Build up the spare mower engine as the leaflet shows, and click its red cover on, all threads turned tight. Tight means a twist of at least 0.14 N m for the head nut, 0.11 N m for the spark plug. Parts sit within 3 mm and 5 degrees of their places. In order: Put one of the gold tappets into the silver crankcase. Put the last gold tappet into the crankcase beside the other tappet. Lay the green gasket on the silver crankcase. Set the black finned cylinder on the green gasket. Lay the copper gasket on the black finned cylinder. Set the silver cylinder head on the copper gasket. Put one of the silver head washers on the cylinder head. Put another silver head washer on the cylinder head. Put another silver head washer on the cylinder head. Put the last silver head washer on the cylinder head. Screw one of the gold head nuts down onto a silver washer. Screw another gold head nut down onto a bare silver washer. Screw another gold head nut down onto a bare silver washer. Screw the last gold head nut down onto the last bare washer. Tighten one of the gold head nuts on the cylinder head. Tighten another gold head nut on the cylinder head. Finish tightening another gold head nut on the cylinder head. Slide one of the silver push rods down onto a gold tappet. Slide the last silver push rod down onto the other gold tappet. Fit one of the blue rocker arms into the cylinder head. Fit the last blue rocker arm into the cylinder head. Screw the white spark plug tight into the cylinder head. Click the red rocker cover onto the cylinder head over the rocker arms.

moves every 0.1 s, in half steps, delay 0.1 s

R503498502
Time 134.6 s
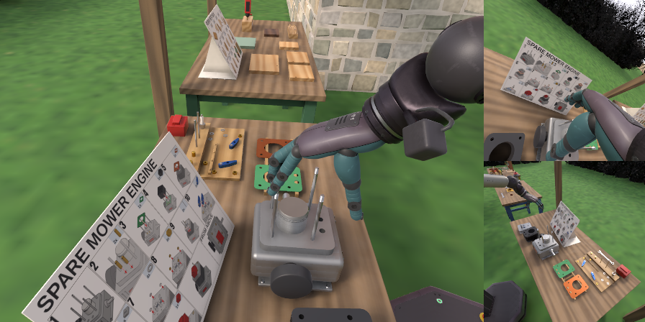C536 R527573337500600500410500543096t515488623i521606624m504606625r487607622l472604602e639501339

R502494501
R502482501e498486499
R503466500e498470499
R504448501e500454500
R504434501e502446501
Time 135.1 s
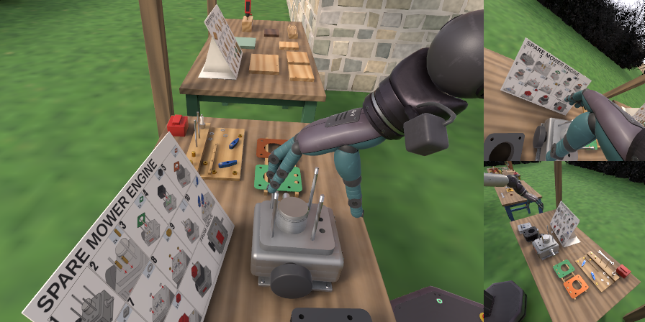C536 R526572337500600500410500543096t515488623i521606624m504606625r487607622l472604602e639500339

R504434501e500444500
R502436501e500444500
R502442501e498446499
R502444501e498446499
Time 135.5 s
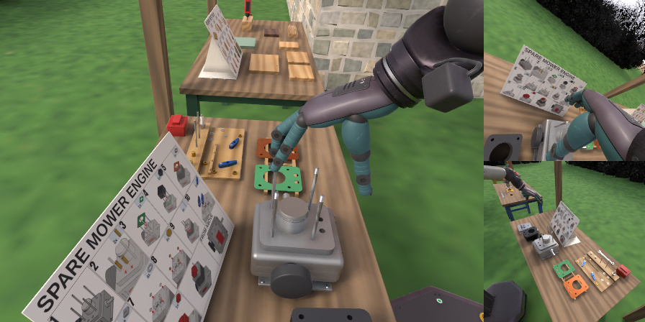C536 R527561337500600500410500543096t515488623i521606624m504606625r487607622l472604602e639491339

R503442502e500446497
R503442502e500444497
R504442501e500444497
R504442501e498444499
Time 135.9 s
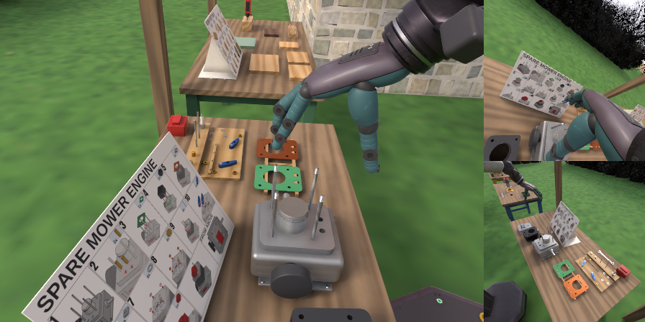C536 R526552338500600500410500543096t515488623i521606624m504606625r487607622l472604602e639482339

R504448501e498446499
R503460502e498454496
Re498472496
hold
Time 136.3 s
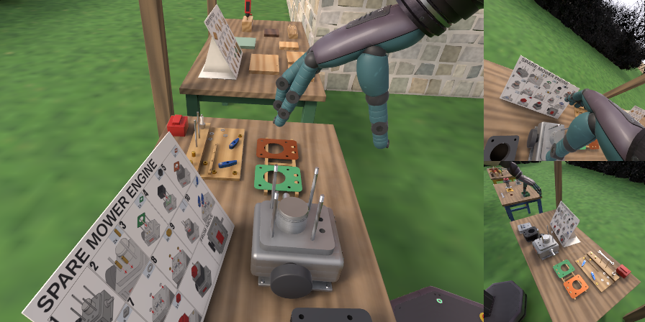C536 R527544337500600500410500543096t515488623i521606624m504606625r487607622l472604602e639473339

R503496500
hold
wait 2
B502500502
B510499511
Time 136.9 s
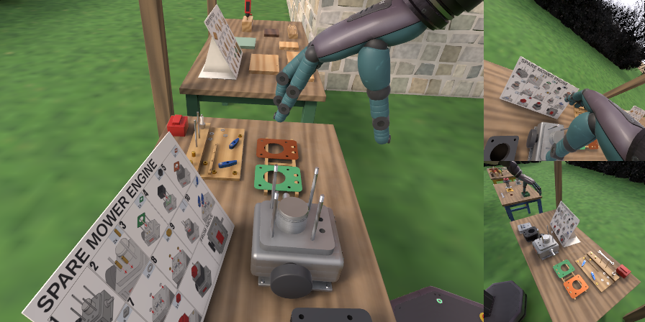C536 R527543337500600500410500543096t515488623i521606624m504606625r487607622l472604602e639471339

B523498527
B538497543
B550497556
B558497564
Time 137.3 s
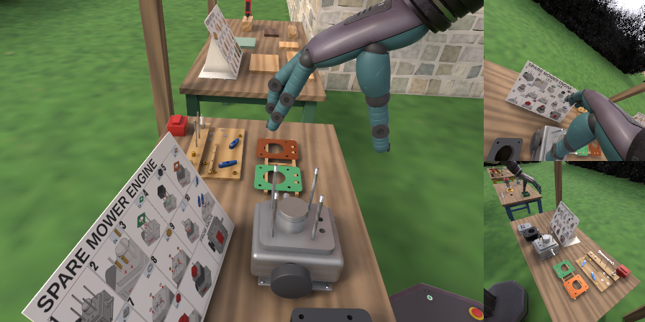C536 R523542330500600500407500536096t515488623i521606624m504606625r487607622l472604602e634471340

B560497568
B559497567
B553497561
B543498550
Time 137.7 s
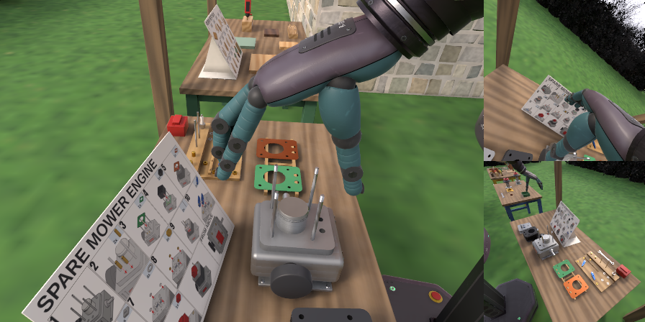C536 R510543310500600500402500518096t515488623i521606624m504606625r487607622l472604602e619471340

B530498535
B515499518
hold
hold
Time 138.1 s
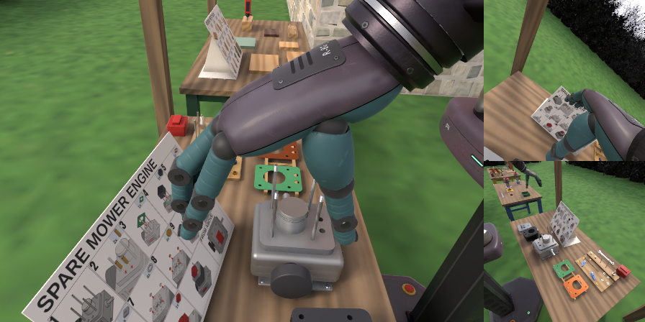C536 R506543296500600500400500506096t515488623i521606624m504606625r487607622l472604602e611471339

hold
hold
hold
hold
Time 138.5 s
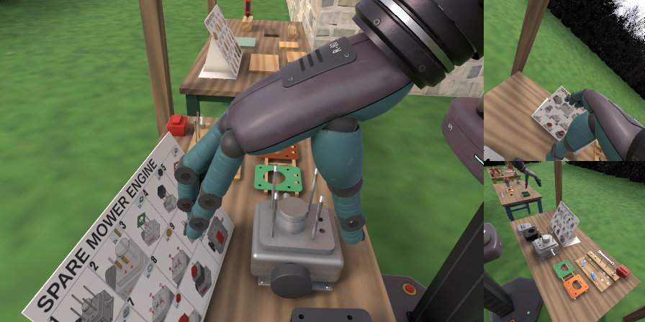C536 R507543297500600500400500507096t515488623i521606624m504606625r487607622l472604602e611471339

hold
R503498502
Rm500498500
Ri498500500m500481499r500489501l500498501
Ri496500500m500456485r500458494l502476507
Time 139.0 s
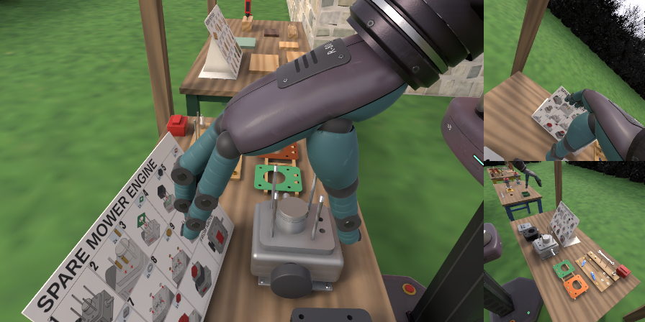C536 R506543297500600500400500507096t515488623i521606624m504606625r487607622l472604602e610471339

Ri495500500m502444462r502436467l506446496
Rm502458456r503448447l507438468
Ri498500500m502482468r502476456l504462454
Rm501496486l502488462
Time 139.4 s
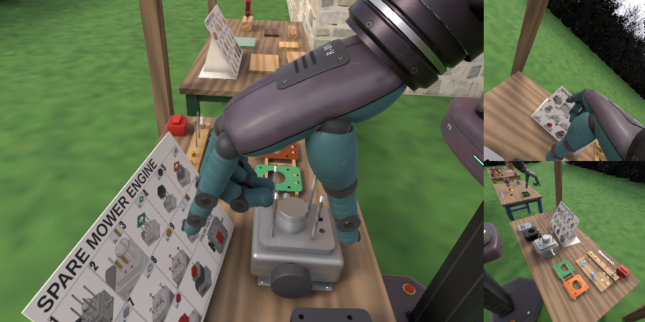C536 R506543297500600500400500507073t515488623i516605624m505548592r489543592l477551598e610471339

Rm500499494l500500484
Rt500501500i500499500m500500496r500501495l501500494
R506504519500504500500t500512501i500489501m500500497
R512512545497512500500t500514501i500488501
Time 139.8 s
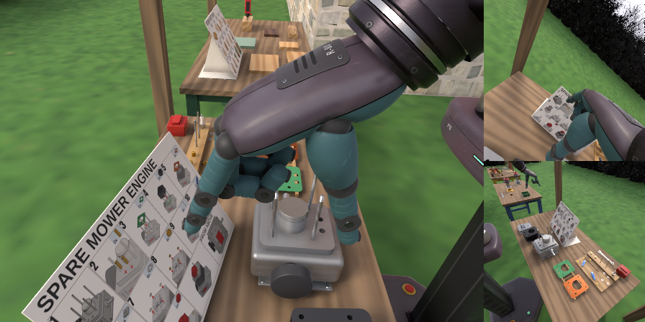C536 R506543297500600500400500507071t515488623i516605624m506544576r490540569l478538561e610471339

R520526580497522500500t500515501i500485501
R526542606494530501500t500513500i500486500
R529554623494536501500t500513500i500487500
R531562629493538503500t500513500i500488500
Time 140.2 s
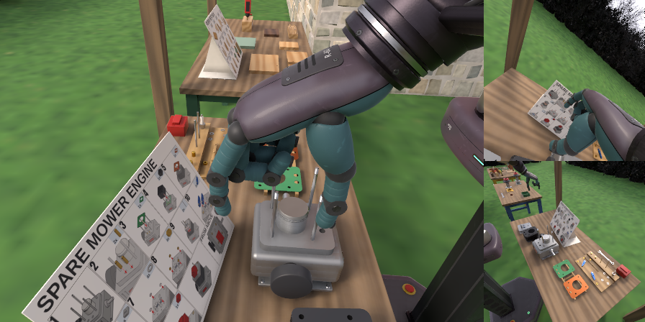C536 R508546306500600499401500516045t515505624i516587625m506544575r490540566l479539559e614469342

R532564632493538503500t500512500i500488500
R533566633493538503500t500510500i500488500
R532566632494538501500t500509500i500490500
R527566632496538502500t500508500i500496500
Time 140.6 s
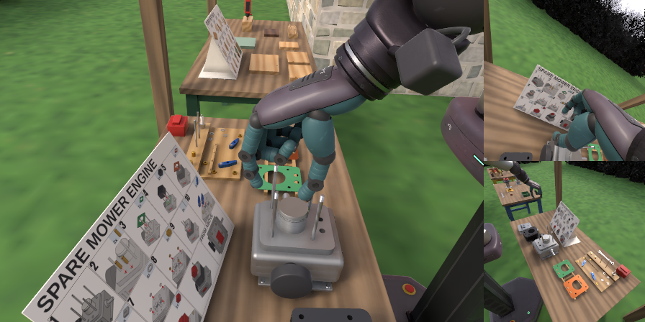C536 R513557327498600495407500536023t515520624i516572625m506544575r490540566l479539559e618467344

R522566633496538502500t500503500i499497500
R514566632495538504500t500504500i499498500
R506566634495538504500t500505498i500493498m500500499r500500499
R498566635495538504500t501519494i503480493m500500497r500500497l500501498
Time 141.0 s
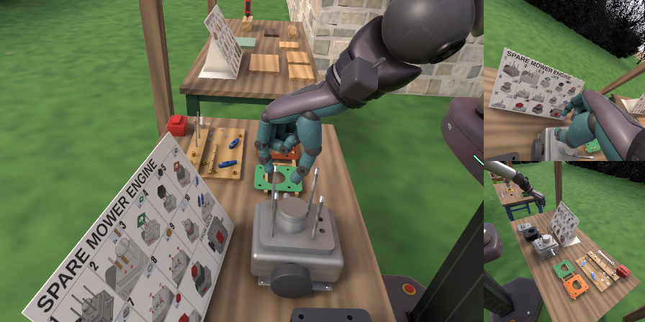C536 R516568347495600493416500555013t515526625i515567625m506544575r490540566l479539559e617468342

R489566634497538505500t499500500i500501500m500499500r500499500l500500501
R483566632497538505500t500495502i499506502m500500501r500500501l500500501
R474566631497538505500
R467564631497538505500t500496501
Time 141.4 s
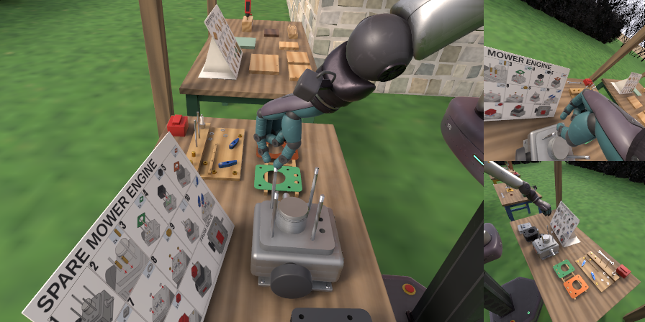C536 R514579369491599491430500571005t515532623i516561624m506543574r490540566l479539559e607472340

R459562628497536505500
R453562626497534505500
R445560623498534506500
R442560621498534506500
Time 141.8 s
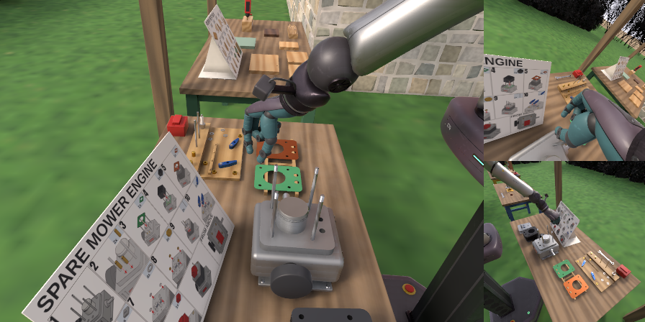C536 R508589389487599491446500584010t515528624i515564625m506544574r490540566l479539560e590479341

R434558618498534506500
R431556615498532506500
R428556616498532506500
R427556615498532506500
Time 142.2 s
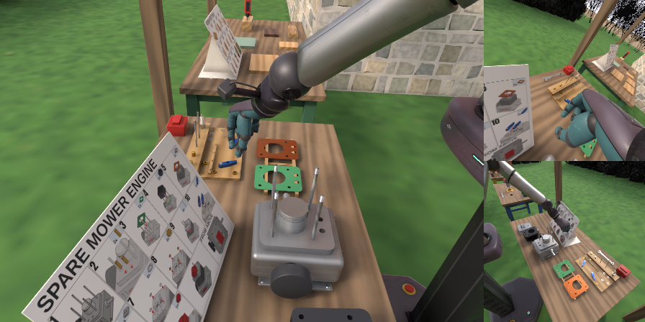C536 R497599408483598493462500593010t515528624i515564625m506544574r490540566l479539560e573490347

R426556612498530506500
R425556611498530506500
R425558611498530506500
R425562611500530507500
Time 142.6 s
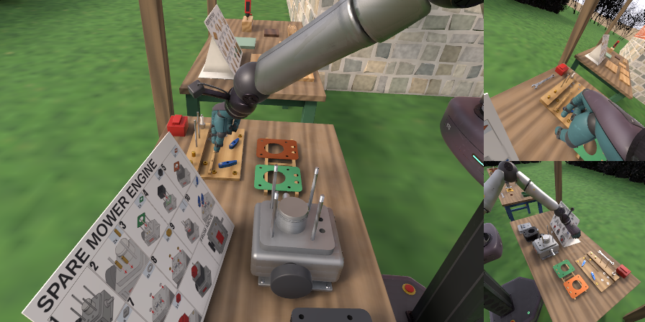C536 R485608426479598495479500598010t515528624i515564625m506544574r490540566l479539560e558504357

R426566609501530506500
R428570606501530506500
R438578591499526504500
R451588573499520504500
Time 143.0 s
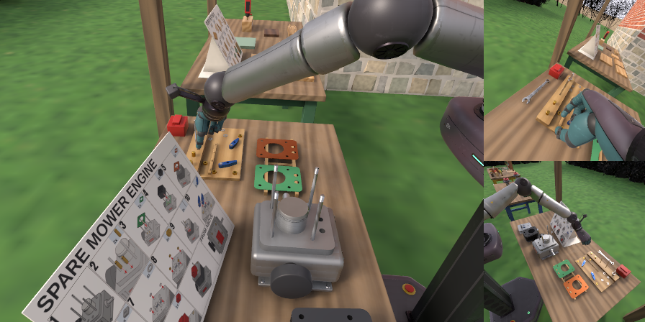C536 R472618443476597499496500600010t515528624i515564625m506544574r490540566l479539560e547523369

R469588547499512504500
R486576524
R496552509
R499528502
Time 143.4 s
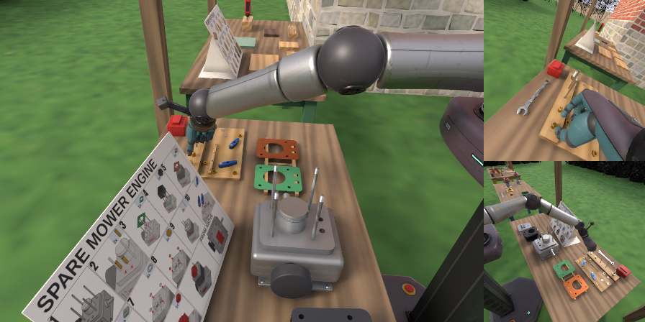C536 R465632453475597501505500600010t515528624i515564625m506544574r490540566l479539560e544540380

hold
hold
hold
hold
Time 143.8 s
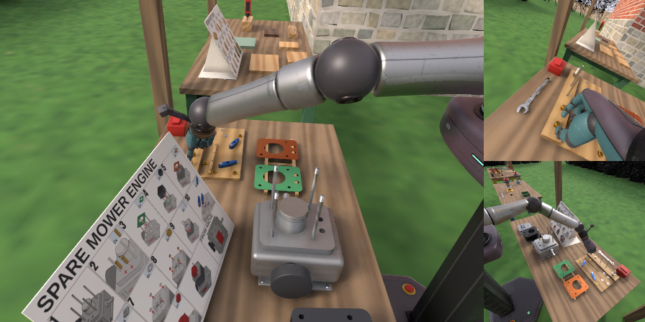C536 R465636453474597501505500600010t515528624i515564625m506544574r490540566l479539560e544543381

hold
R504498501
hold
R504496501
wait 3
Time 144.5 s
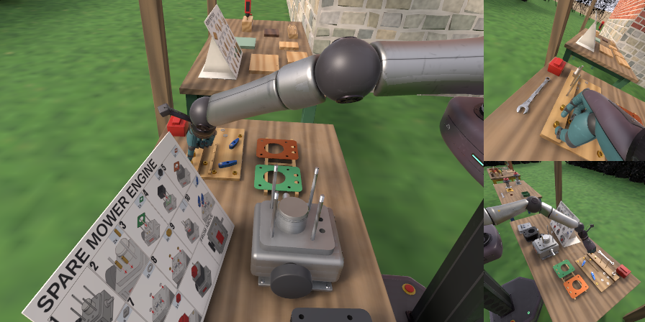C536 R465636453474597501505500600010t515528624i515564625m506544574r490540566l479539560e544543380

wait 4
R500514503
R498528506
R500540507
R501540506
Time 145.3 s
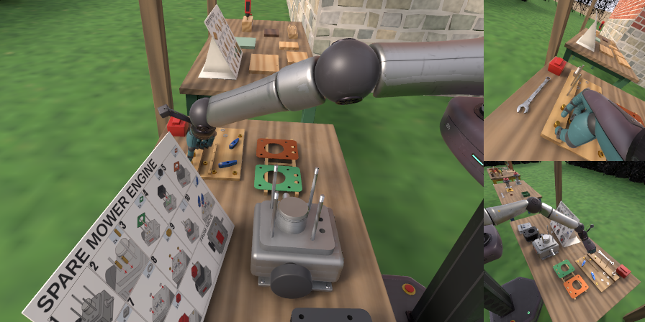C536 R465637453474597501505500600010t515528624i515564625m506544574r490540566l479539560e544544381

R502532504
R502522501
R502512501
hold
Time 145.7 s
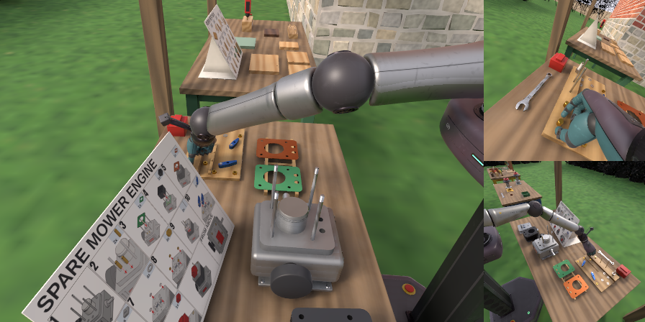C536 R465643454474597501505500600010t515528624i515564625m506544574r490540566l479539560e544549383

hold
hold
Rt500505500i500496500
hold
Rt500505500i500496500
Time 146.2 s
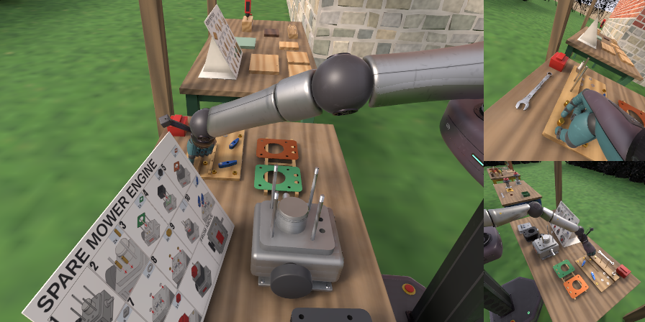C536 R465644454474597501505500600009t515529624i515564625m506544574r490540566l479539560e544550383

Rt500504500i501496500
Rt500504500i501496500
Rt500504500i501496500
Rt500502499i500498499
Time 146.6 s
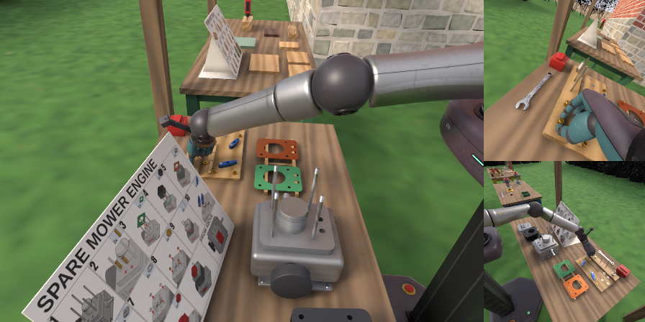C536 R465644454474597501505500600002t515534625i516559626m506544574r490540566l479539560e544550383

Rt500506498i500494498m500500497r500500497l500500498
Rt501507497i501493497l501500497
R503494500i501493498m500500497r500500497
R503488500m500500497r500500497l501501497
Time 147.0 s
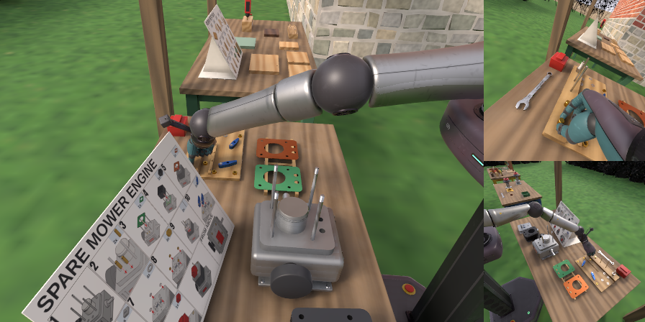C536 R465644454474597501505500600001t515535624i516558625m506544572r490540564l479539558e544550383

R503474500m500500497r500500497
R502464501m500500497r500500497l500500498
R502456501m500500497r500500497l500500498
R502456501
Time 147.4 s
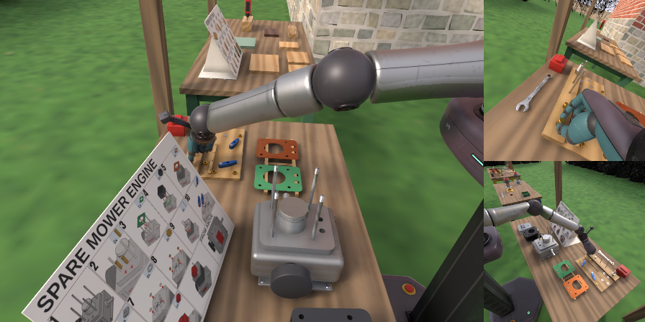C536 R465640454474597501505500600001t515535624i516558625m506544569r490540561l479540555e544548383

R502468501m500500497r500501498l500501498
hold
hold
R503496500m500500499r500501499l500501499
